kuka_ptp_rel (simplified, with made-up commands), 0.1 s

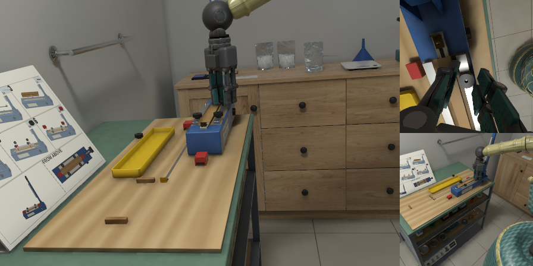R joints 140 29 30 94 135 65 137, 787 -241 102, 0 0 -100, -97 26 0, 32. Torso joints 423. Base. Camera 331 887 353, 42 -87 -28, -91 -41 -10

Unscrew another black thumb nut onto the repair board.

PTP_REL {A1 -0.08, A2 -0.37, A3 -0.03, A4 -0.19, A5 0.09, A6 0.42, A7 0.07}
GRIP(13.0)
